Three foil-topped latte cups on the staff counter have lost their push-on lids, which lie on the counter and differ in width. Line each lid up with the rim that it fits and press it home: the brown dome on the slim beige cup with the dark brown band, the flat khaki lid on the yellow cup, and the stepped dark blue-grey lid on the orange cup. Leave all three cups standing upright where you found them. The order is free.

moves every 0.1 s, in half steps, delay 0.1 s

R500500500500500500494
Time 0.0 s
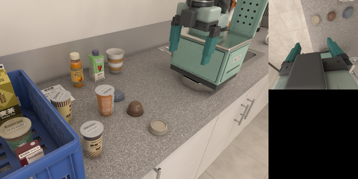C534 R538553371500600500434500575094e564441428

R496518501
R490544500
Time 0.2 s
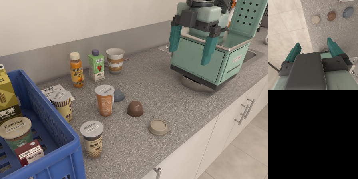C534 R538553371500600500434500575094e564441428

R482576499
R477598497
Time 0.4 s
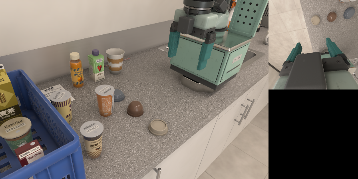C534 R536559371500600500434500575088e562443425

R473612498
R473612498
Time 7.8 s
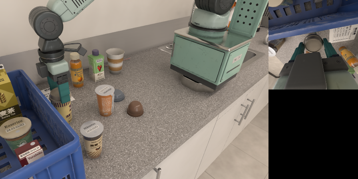C534 R442595377500600500434500575069e503499416

hold
hold
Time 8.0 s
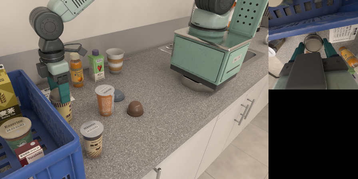C534 R442595377500600500434500575069e503498416

R502508502
R502498500
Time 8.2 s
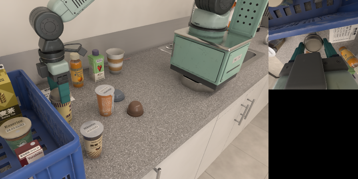C534 R442595377500600500434500575069e503498416

R502496500
hold
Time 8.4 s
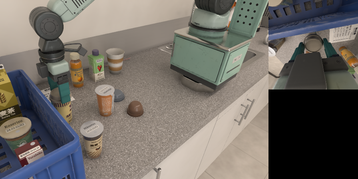C534 R442595377500600500434500575069e503498416

hold
hold
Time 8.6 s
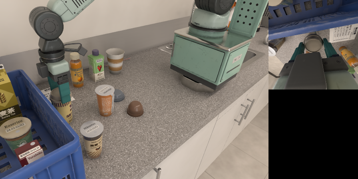C534 R442595377500600500434500575069e503498416

R498500500
R498502500500500500519
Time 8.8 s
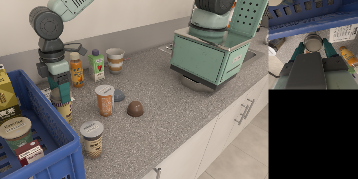C534 R442595377500600500434500575069e503498416

hold
hold
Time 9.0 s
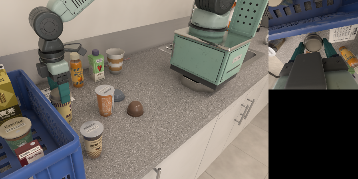C534 R442595377500600500434500575069e503499416

hold
hold
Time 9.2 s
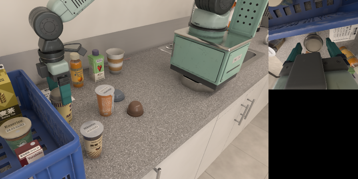C534 R442595377500600500434500575088e503499416

hold
hold
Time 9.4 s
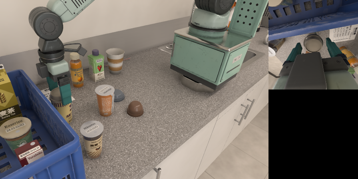C534 R442595377500600500434500575088e503499416

hold
R519490515500498500500
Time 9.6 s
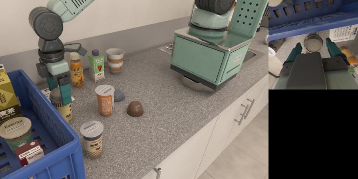C534 R442595377500600500434500575088e503499416

R537478533500496500500
R554468548500492500500
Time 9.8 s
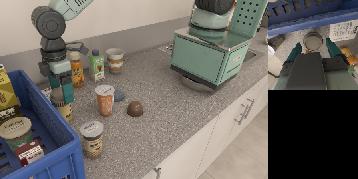C534 R445594379500600500433500574088e504497417

R566466559500490500500
R573468566500488500500
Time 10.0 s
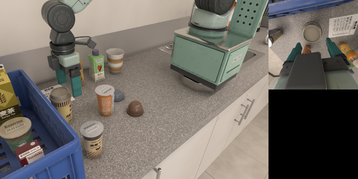C534 R450590384500600500431500572088e506488420

R575472568500488500500
R575482570500486498500
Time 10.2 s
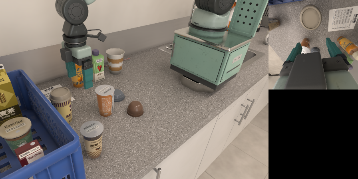C534 R458587391499600500427500569088e510478424

R575492570500486498500
R575508570502486498500
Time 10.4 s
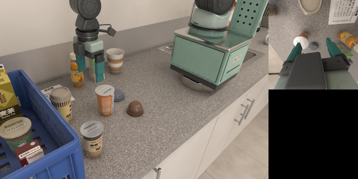C534 R466586398500600499424500565088e514470428

R573524566502486500500
R564546559502486500500
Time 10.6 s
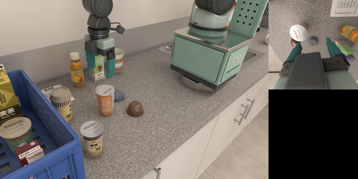C534 R474587405500600500421500561088e517465432

R554566548500486500500
R539580532500488498500
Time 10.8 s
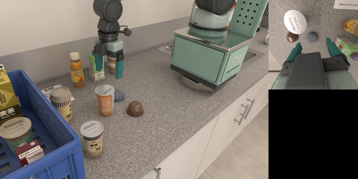C534 R480592411500600500418500557088e517464434

R523582521500490498500
R510568511500494500500
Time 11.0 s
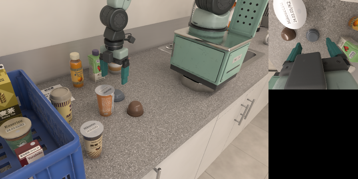C534 R484601414500600500416500554088e514467434

R505550505500496500500
R502528502
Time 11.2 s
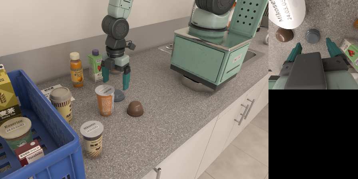C534 R485607415500600500415500552088e511472432

hold
hold
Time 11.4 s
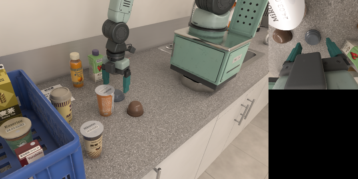C534 R485610415500600500414500551088e509475431

hold
R500518498
R502538498
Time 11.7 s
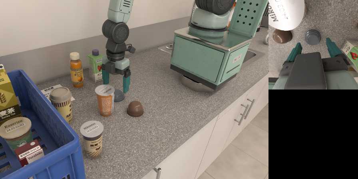C534 R485610415500600500414500551088e509475431

R504548499
R502544500
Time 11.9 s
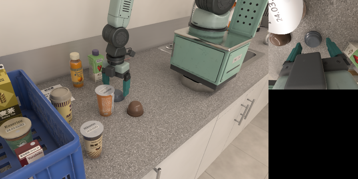C534 R485615415501600500414501552088e507478430

R500532500
R500520500
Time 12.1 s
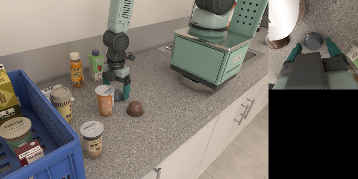C534 R485619415501600500414501551088e506482428

R500508500
hold
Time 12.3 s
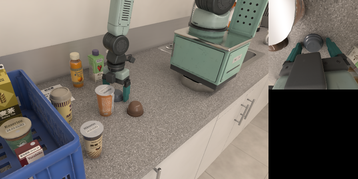C534 R485621415500600500414500551088e505484428

hold
R500500500500500500476
hold
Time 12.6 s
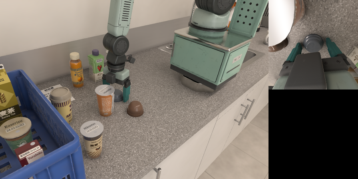C534 R485621415500600500414500551088e505484428

hold
hold
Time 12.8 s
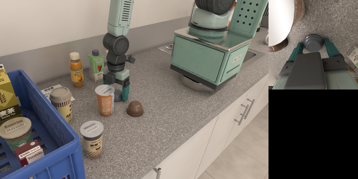C534 R485621415500600500414500551072e505484428

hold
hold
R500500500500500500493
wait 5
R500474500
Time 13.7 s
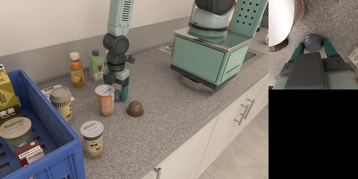C534 R485621415500600500414500551071e505484428

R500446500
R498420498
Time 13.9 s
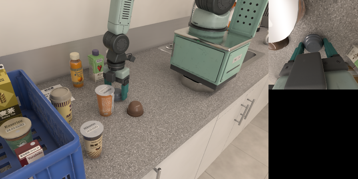C534 R485617415500600500414500551071e505483428

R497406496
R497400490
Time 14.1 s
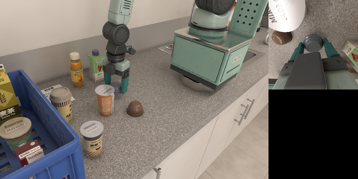C534 R485609415500600500414500552072e509476430

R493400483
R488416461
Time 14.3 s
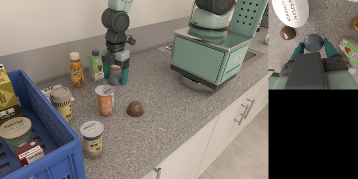C534 R484598414500600500414500552072e514468433

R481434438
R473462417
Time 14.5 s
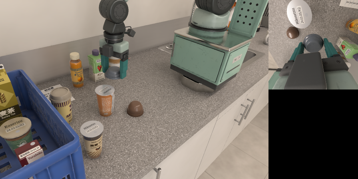C534 R483590409500600500414500551072e518463435

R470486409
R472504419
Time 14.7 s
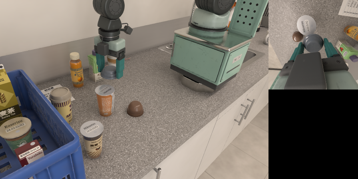C534 R480586400501600500414500552072e520462432

R475510431
R483514454
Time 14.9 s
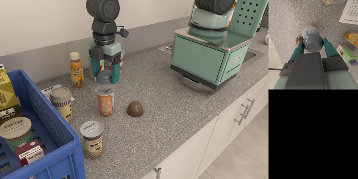C534 R477587392501600500414500551071e519466427

R490512471
R496508486
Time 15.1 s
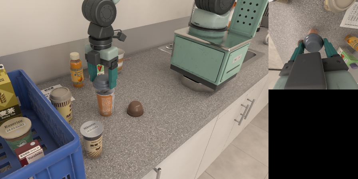C534 R475588388500600500414500552071e517469424

hold
R500500500
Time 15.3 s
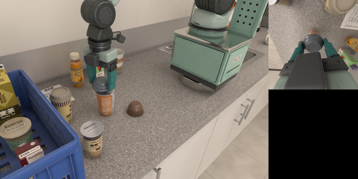C534 R475589387500600500414500551071e517470423

hold
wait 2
R503508508
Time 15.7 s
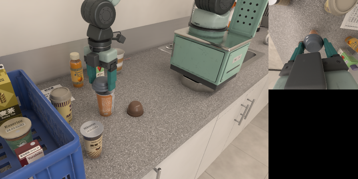C534 R475589387500600500414500552071e517470423

R508516513
R508520515
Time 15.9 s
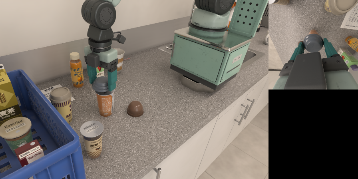C534 R476590388500600500414500552071e517470423

R507518509
R503516506
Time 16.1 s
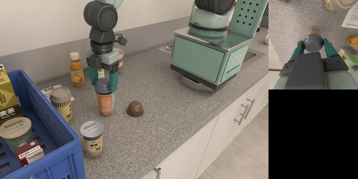C534 R477592389500600500414500552071e516470423

R500512502
R500508502
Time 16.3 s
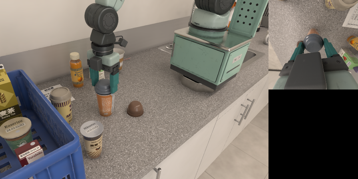C534 R477594389500600500414500552071e516471423

R500506500
R500508500
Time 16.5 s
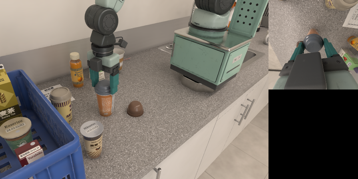C534 R477594389500600500414500552071e515472423

R500508500
R500510500
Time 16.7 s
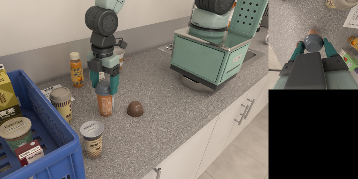C534 R477595389500600500414500551071e515472422

R500512500
R502514502
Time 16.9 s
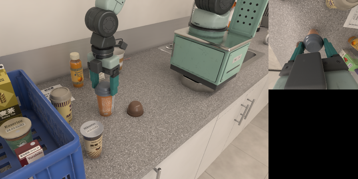C534 R477596389500600500414500551071e515473422

R502518502
hold
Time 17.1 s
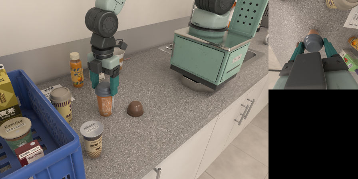C534 R477596389500600500414501551071e515473422

hold
R502506502
R500498500
R500496500
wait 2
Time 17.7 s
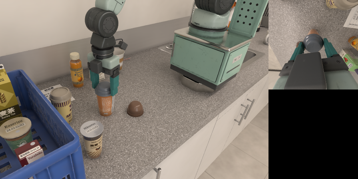C534 R477596389500600500414500551071e515473422

hold
R500500500
R500502500500500500517
hold
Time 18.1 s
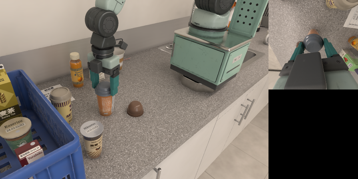C534 R477596389500600500414500551071e515473422

hold
hold
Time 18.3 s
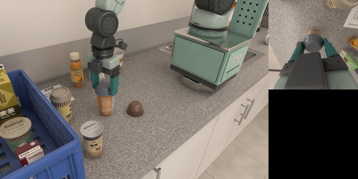C534 R477596389500600500414500551071e515473422

hold
hold
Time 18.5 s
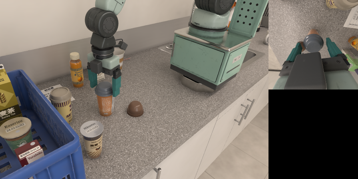C534 R477596389500600500414500551088e515473422

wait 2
R500480500500504500500
R502458500500510500500
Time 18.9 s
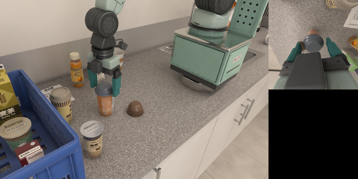C534 R477596389500600500414500552088e515473422

R510436500500518500500
R525432502500524500500
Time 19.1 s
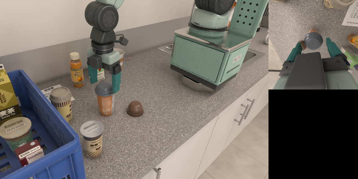C534 R477590389500600500417500555088e517470423

R545454505500530500500
R564490509500532500500
